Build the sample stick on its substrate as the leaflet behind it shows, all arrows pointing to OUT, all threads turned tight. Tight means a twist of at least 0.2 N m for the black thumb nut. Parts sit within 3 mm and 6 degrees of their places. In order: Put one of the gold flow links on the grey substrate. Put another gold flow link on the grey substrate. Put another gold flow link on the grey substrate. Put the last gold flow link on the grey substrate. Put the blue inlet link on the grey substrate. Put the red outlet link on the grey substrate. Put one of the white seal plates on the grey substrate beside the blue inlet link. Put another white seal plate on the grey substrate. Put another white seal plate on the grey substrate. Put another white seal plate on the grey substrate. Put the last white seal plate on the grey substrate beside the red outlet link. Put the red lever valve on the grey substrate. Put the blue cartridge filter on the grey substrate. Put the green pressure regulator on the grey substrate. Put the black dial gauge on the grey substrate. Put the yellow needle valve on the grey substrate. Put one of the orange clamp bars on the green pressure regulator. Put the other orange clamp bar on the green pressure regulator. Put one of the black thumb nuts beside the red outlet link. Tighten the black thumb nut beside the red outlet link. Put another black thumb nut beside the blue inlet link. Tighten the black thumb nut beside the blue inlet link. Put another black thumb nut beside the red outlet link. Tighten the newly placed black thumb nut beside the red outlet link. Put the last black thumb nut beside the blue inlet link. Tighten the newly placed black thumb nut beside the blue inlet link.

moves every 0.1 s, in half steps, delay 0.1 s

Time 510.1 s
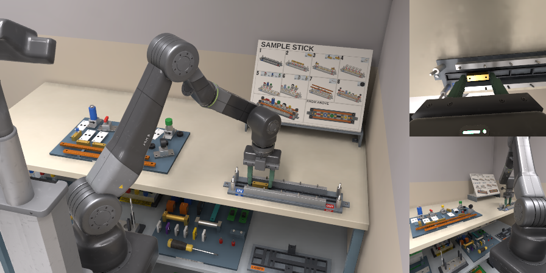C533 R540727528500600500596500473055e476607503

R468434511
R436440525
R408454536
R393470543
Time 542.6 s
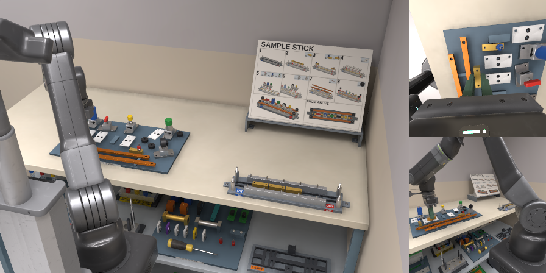C533 R386720592500600500527500596013e397604522

R611458455
R620474451
R622484452
R625492451
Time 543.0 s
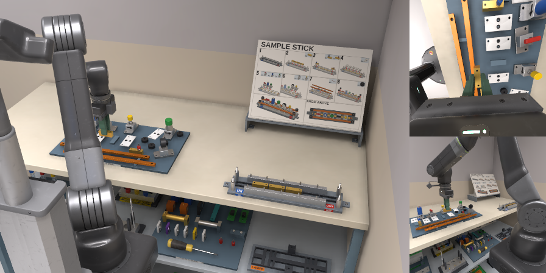C533 R414711581499600500527500596013e413595509

R626496449
R626498449
R625500451
R627500452
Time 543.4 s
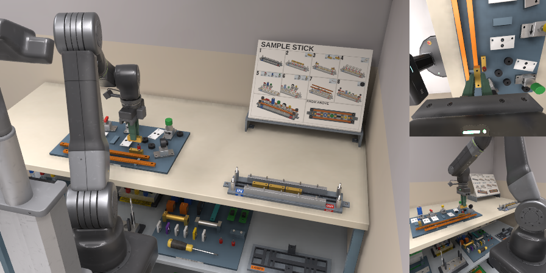C533 R441711570499600500527500596013e423592503

R627498452
R625500451
R625500451
R625500451
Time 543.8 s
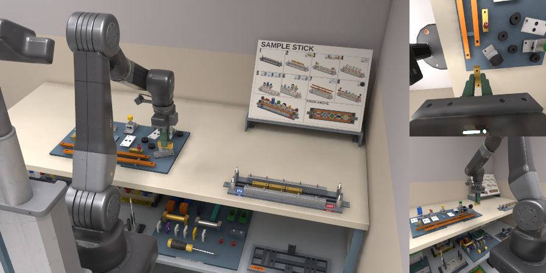C533 R465711561499600500527500596013e430591500

R625500451
R627500452
R627498452
R625498451
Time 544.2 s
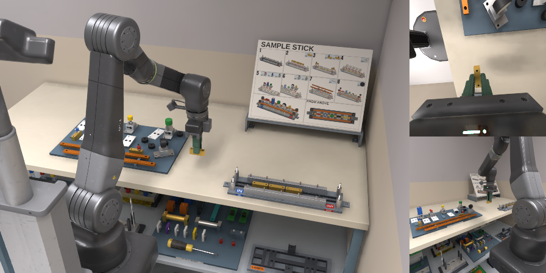C533 R496711549499600500527500596013e444593500

R625498451
R627500452
R627500452
R624500453
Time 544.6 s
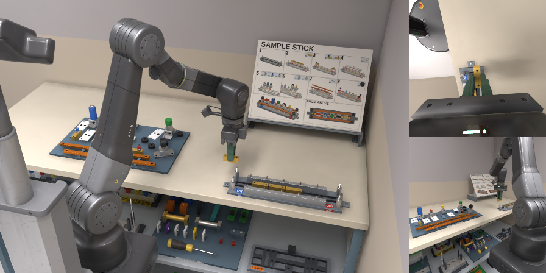C533 R520711540499600500527500596013e455596500

R624500453
R625500451
R625502451
R622508452
